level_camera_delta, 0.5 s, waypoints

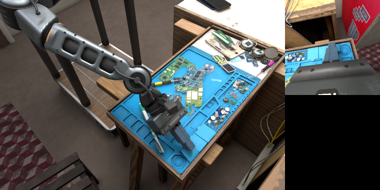R 76 538 242, 55 62 -56, -71 0 -71, 0. Camera 585, -7 79 61, 100 9 0

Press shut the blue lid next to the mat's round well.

R492526508500500500501
